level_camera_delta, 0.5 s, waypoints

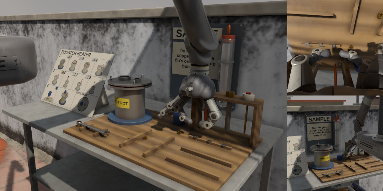R 176 322 817, -1 100 0, -77 -1 64, 25, tips 0 -25 158, 30 124 157, 0 23 160, -30 122 159. Base. Camera 385, 0 26 97, 100 0 0

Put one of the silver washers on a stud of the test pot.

R501539498499501499501t500500500i500501499m500500500r500504496 B500500500
